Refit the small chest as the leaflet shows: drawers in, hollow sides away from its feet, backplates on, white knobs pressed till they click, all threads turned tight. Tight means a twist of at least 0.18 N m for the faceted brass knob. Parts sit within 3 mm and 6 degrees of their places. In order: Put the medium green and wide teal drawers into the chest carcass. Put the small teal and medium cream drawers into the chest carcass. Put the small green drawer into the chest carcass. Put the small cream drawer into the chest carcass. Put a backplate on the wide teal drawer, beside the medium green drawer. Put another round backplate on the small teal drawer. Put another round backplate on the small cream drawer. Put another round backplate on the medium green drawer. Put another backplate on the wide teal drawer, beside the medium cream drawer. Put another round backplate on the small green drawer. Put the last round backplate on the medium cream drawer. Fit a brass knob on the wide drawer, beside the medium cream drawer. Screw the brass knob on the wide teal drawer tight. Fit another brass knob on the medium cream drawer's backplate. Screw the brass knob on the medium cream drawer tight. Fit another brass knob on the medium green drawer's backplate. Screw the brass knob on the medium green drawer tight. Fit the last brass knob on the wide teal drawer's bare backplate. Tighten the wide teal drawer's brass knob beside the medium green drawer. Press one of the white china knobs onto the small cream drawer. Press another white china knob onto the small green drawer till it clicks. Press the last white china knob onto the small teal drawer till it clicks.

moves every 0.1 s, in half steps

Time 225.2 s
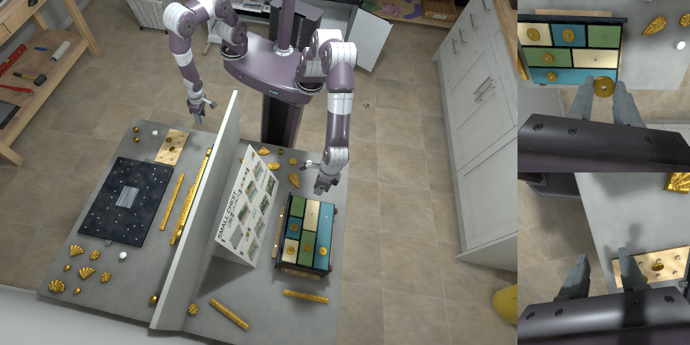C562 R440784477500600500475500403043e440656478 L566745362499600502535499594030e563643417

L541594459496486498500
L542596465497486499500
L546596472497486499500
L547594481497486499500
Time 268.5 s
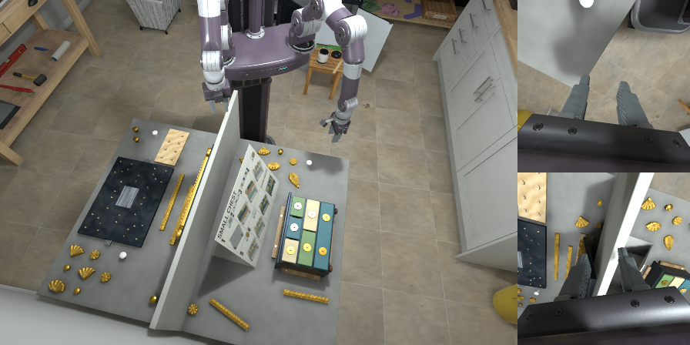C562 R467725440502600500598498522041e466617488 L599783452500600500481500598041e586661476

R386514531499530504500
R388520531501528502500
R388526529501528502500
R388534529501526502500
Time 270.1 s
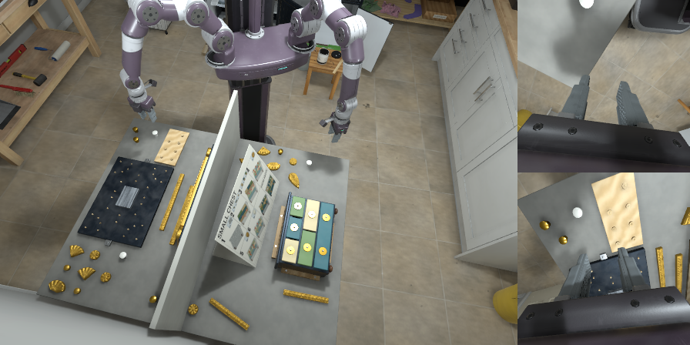C562 R384766460501600500594499466041e413648477 L599783452500600500482500598041e586662476

R421584522499508504500
R424584520499506502500
R424586519499506502500
R426588519
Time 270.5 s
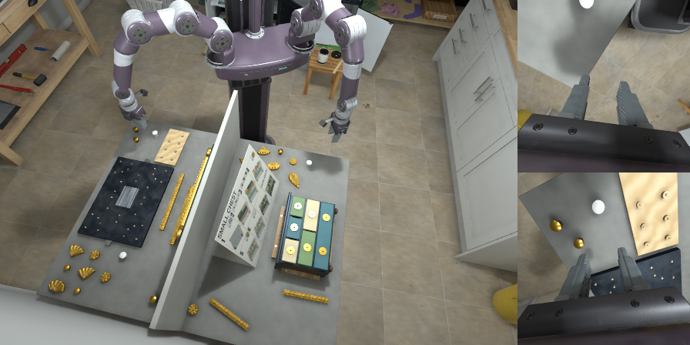C562 R368784463501600500592499461041e400667478 L599783452500600500481500598041e586662476

R431590518499504504500
R436590515
R446580514
R460566510
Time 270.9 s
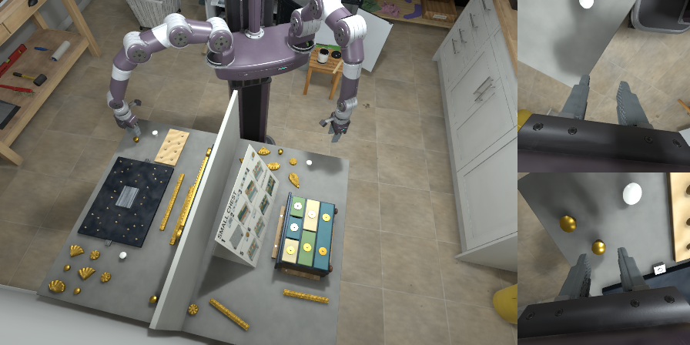C562 R355802466501600500591499460041e393689481 L599783452500600500482500598041e586662476

R479538507
R495514505
hold
hold
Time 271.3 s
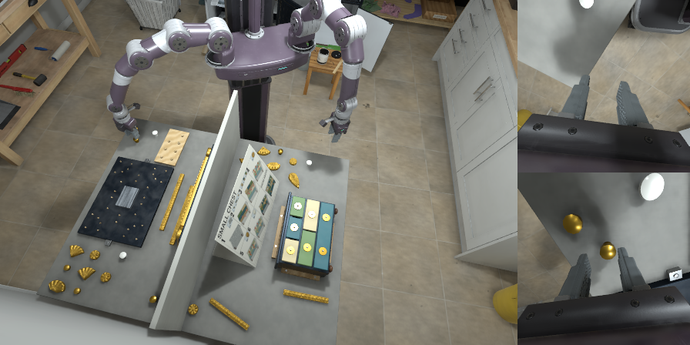C562 R352808466500600500591500460041e393695482 L599783452500600500481500598041e586662476

R502502499500486500500
R505508497500472500500
R505510497500466500500
R506508500500466500500
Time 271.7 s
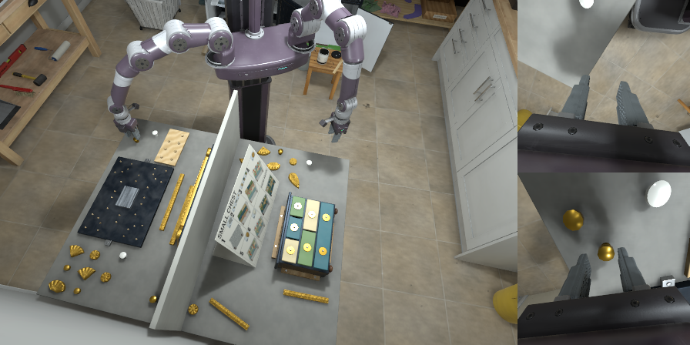C562 R352809466500600500597500475041e393697481 L599783452500600500481500598041e586662476

R506512500502472501500
R504518501502480501500
R502524501500490500500
R501528502
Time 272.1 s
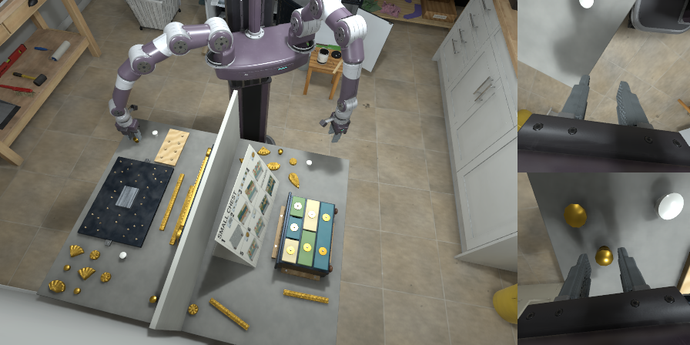C562 R353813465501600501599499490041e393701481 L599783452500600500482500598041e586662476

R501518502
hold
R501498502499500502500
hold
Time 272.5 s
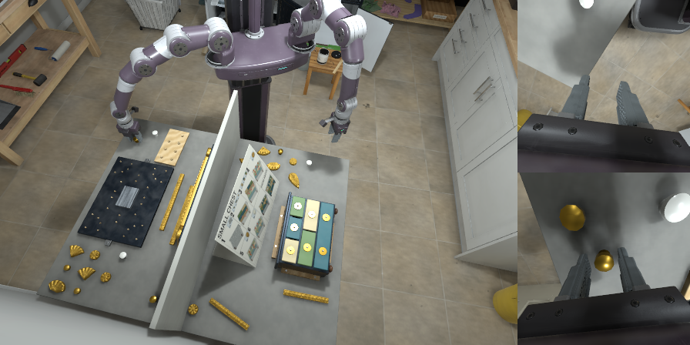C562 R353816466500600500599500490041e394704481 L599783452500600500482500598041e586662476

hold
R502498501500500500460
hold
hold
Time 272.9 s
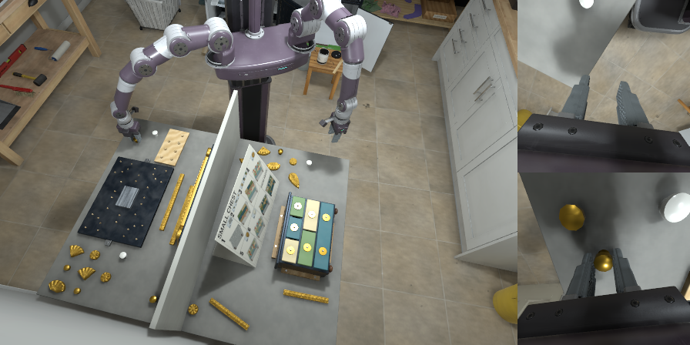C562 R353816465500600501600500490026e394704481 L599783452500600500481500598041e586662476

hold
R501492504
R504466509500492500500 L498500501
R508436517500480500500 L495500503
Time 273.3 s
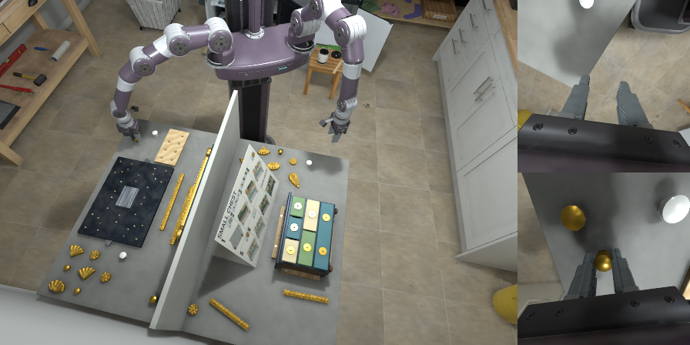C562 R353814466500600501600500492026e393701481 L599783452500600500481500598041e586662476

R511410528500458500500
R514400539501440498500
R512396545501430498500 L501498502
R511396544501426498500
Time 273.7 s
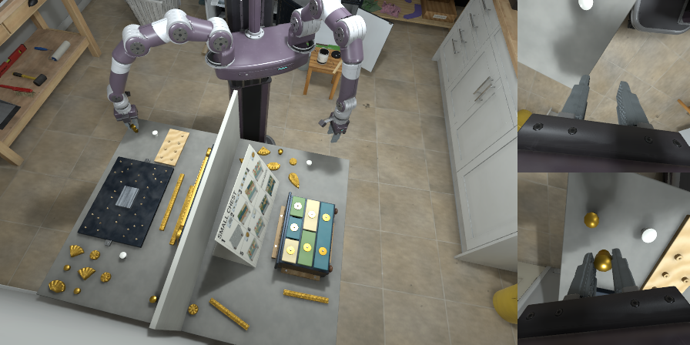C562 R355794473500600500595500530026e394679485 L598783452500600500481500598041e585662476

R509394544502424499500
R509394544502424499500
R509394542502426501500
R510394540500428500500
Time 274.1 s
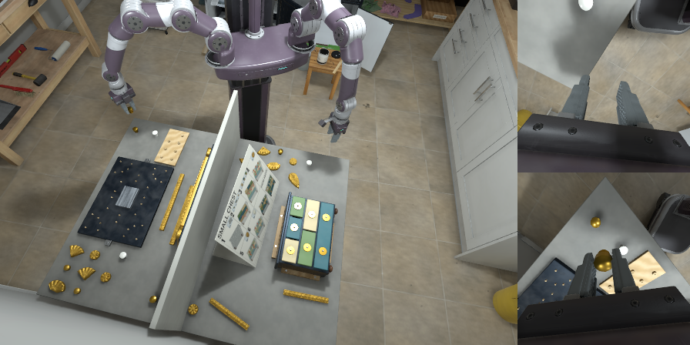C562 R357773481499600500567500575026e398660491 L598783452500600500481500598041e585661476

R509402536501436498500
R507418527501450498500
R504450516502472499500
hold
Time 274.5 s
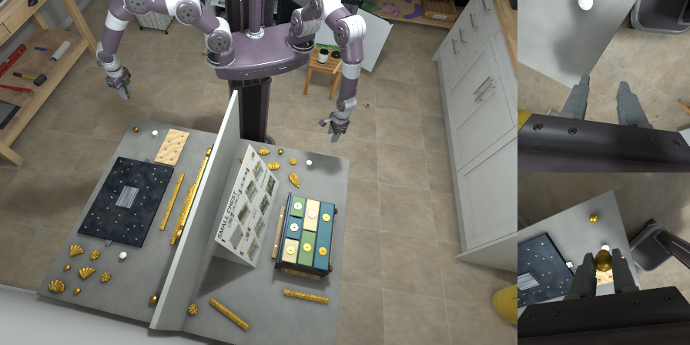C562 R358757487500600500537500593026e404648496 L598783452500600500481500598041e585661476

R499496502500498500500
hold
hold
hold
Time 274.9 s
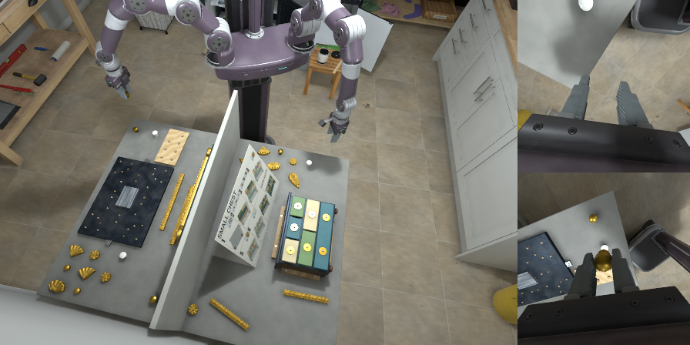C562 R357757486500600500536500593026e404648496 L598783452500600500482500598041e585661476

hold
R504498501 L503500503
R504498501 L503500503
hold
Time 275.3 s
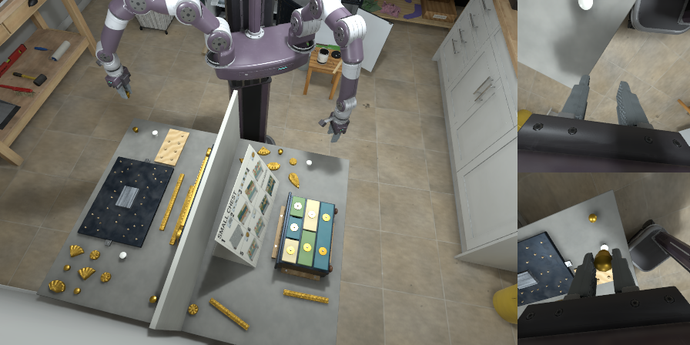C562 R358757486500600500536500593026e404648496 L598783452500600500481500598041e585661476

L504500501
hold
hold
B501504503
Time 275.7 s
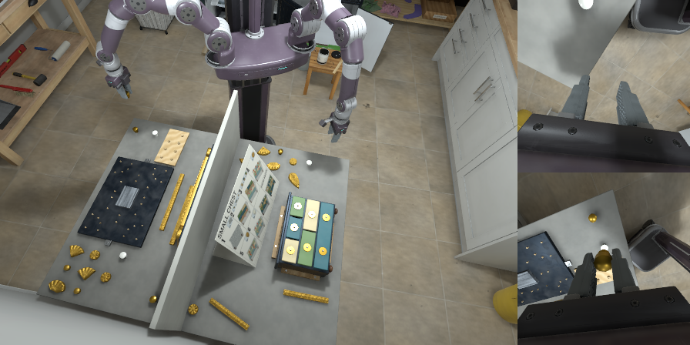C562 R358757486500600500536500593026e404647496 L598783452500600500481500598041e586662476

B505515513
B510529525
B513538532
B513536529
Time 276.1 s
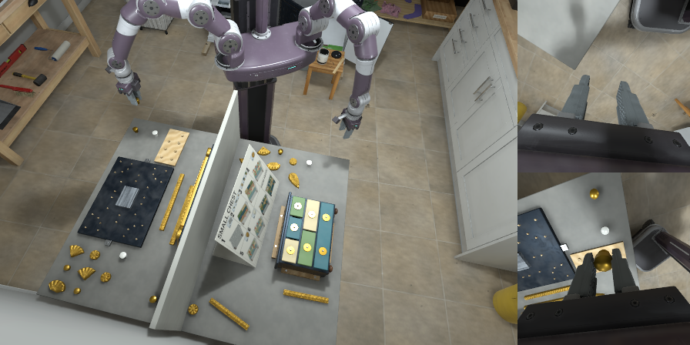C562 R375756476500600500529500596026e418647490 L617783459500600500475500597041e600662481

L506504500499500502500 B509524520
L491496501 B505512511
B509512515
B517523527
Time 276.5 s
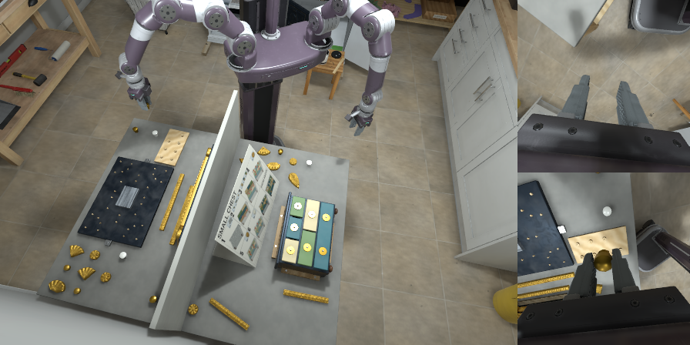C562 R384757468501600500524500597026e428648484 L627782463501600500470501595041e611661485

B523532537
B523533537
B518525528
B510514515
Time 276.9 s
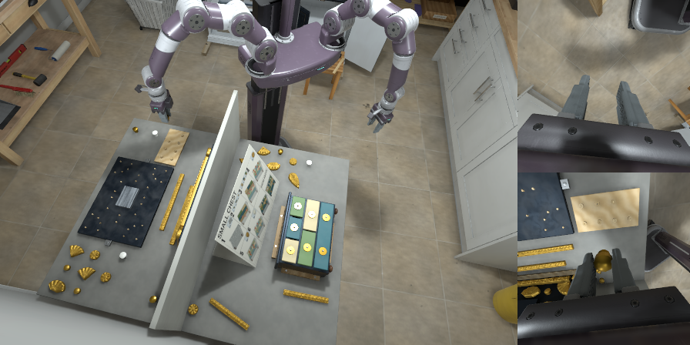C562 R411754451498600501515500599026e450646471 L653785469498600500461499592041e631662490

B510508512
B519511520
B526516529
B525515527
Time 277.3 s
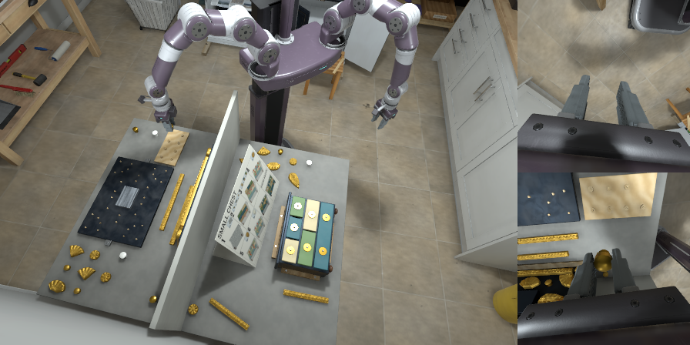C562 R417758440501600500509500600026e460648462 L658782472501600500456501590041e640662491

B515509516
B513504511
B521502518
B532503527
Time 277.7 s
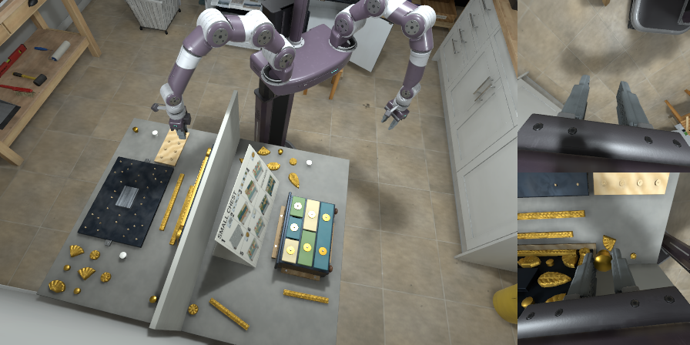C562 R430756429500600499504501600026e470647453 L669782474500600499451501587041e649661491

B534503529
B526502521
hold
hold
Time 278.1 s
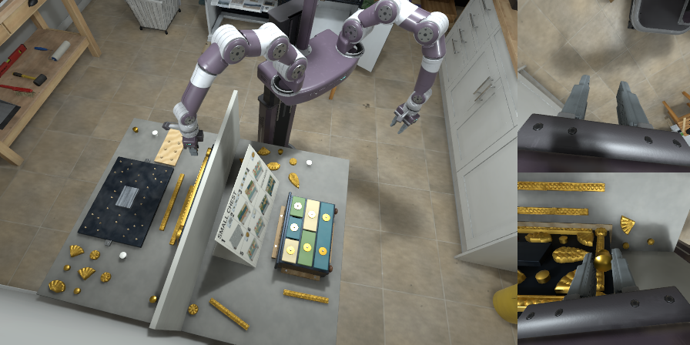C562 R444756412499600501499499600026e482647439 L680785468499600501447499585041e657662488

hold
hold
hold
hold
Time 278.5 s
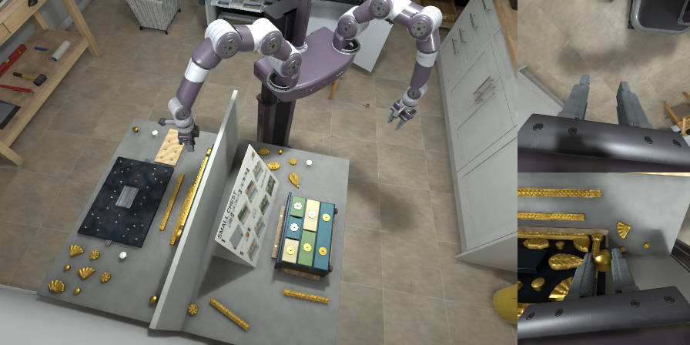C562 R440757416500600500499500600026e481648440 L676782472500600500447501585041e657662489

hold
hold
hold
hold
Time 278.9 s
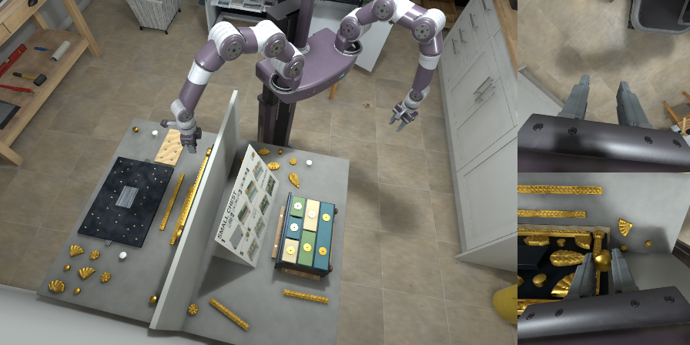C562 R442756414500600500499500600026e481647440 L678783471500600500447500585041e657662489

R506466509
R521432508500498500500
R537408510500496500500
R549402512500492500500
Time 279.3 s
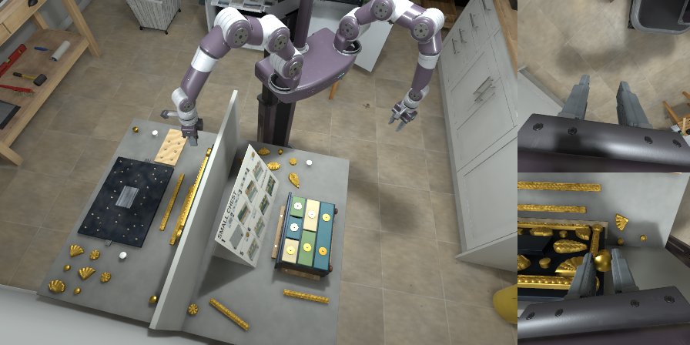C562 R446743416499600500497500600026e487639443 L677783471500600500447500585041e657662489

R558404509501488498500
R566412502501484498500
R578424493501478498500
R590438487501474498500
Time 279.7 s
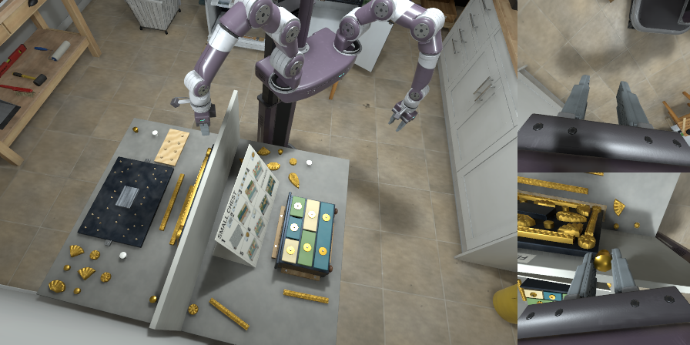C562 R461726415499600500484500599026e502626449 L677783471500600500447500585041e657662489

R598458479500470497500
R603476470500466497500
R602496464500464497500
R603510460500462497500
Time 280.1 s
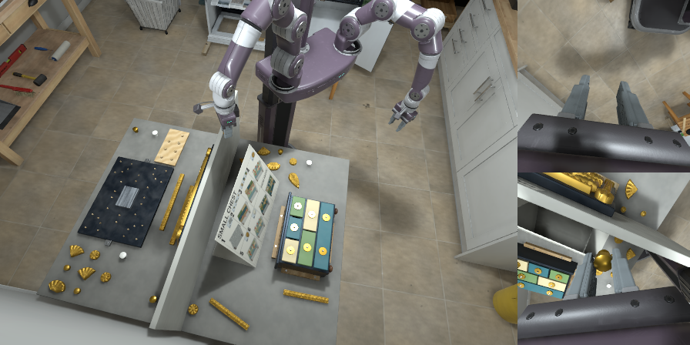C562 R481722409499600500461500592026e514621451 L678783471500600500447500585041e657662489

R600520457500462497500
R598526456500462497500
R595530454500464497500
R595534454500464497500
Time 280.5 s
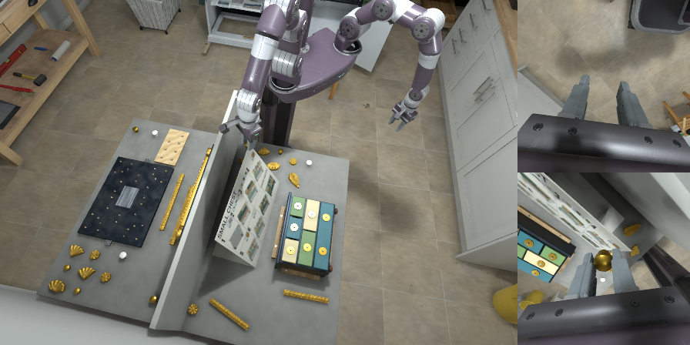C562 R501728399499600501438499579026e520622446 L678783471500600500447500585041e657662489

R593538452498464499500
R592542454498464499500
R589544454498464499500
R588544453497464498500
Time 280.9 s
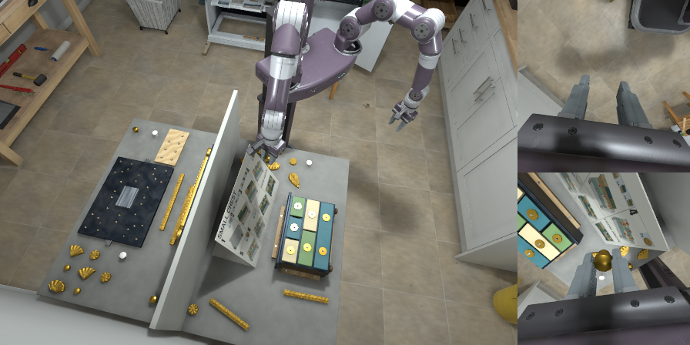C562 R520737389499600501420499560026e527626435 L678783471500600500447500585041e657662489

R588546453498466496500
R588548453500466497500
R586550455498466499500
R588550453498468499500
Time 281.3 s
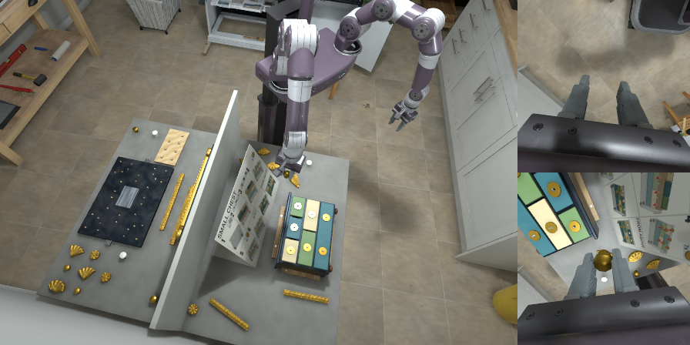C562 R538748379499600501408499539026e535635424 L678783471500600500447500585041e657661489

R586550455497468498500
R586552452497468498500
R585552454498470499500
R586552455498472499500
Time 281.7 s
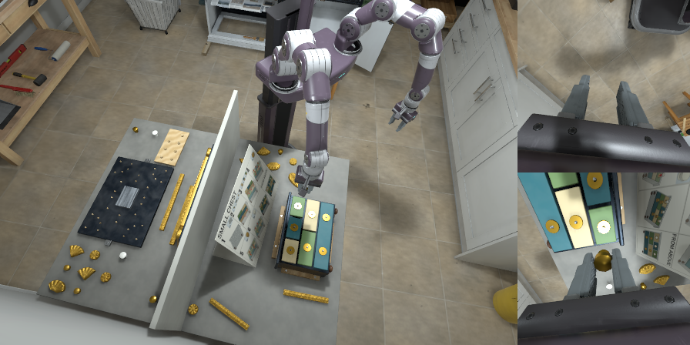C562 R555759369499600501402499518026e545646414 L678783471500600500447500585041e657661489

R586552455498472499500
R585552456497474498500
R584554458497478498500
R580556460498480499500
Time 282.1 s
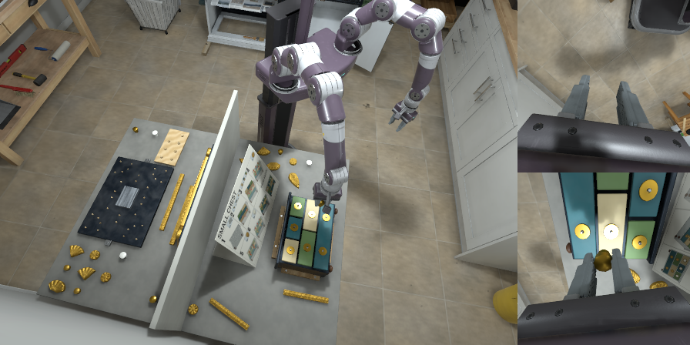C562 R573770359500600501400500501026e556661407 L678783471500600500447500585041e657661489

R568556469498484499500
R552550477
R528530489498496499500
R510510497498498499500
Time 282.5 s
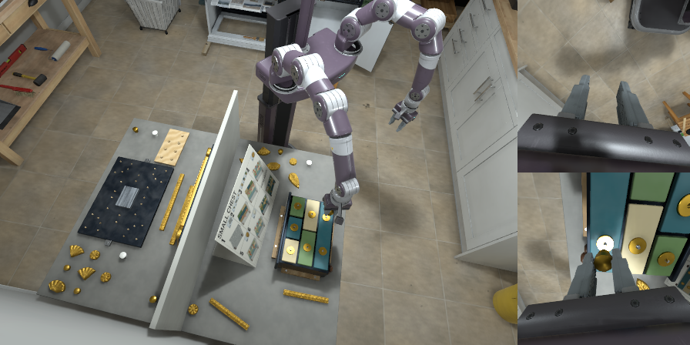C562 R582779355500600500400500495026e562674403 L678783471500600500447500585041e657661489

hold
hold
hold
hold
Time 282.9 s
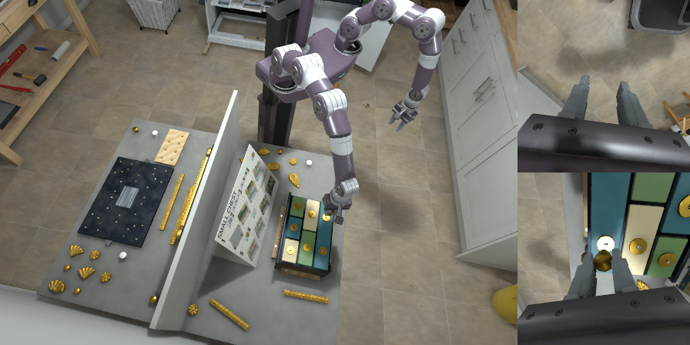C562 R582779355500600500400500495026e562675403 L678783471500600500447500585041e657661489

R500500500
hold
R497498500
hold
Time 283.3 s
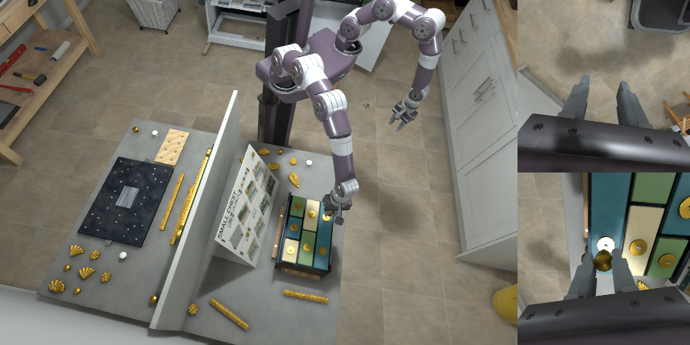C562 R582779355500600500400500495026e562675403 L678783471500600500447500585041e657661489

hold
hold
R496520505
R494540505
R495538504
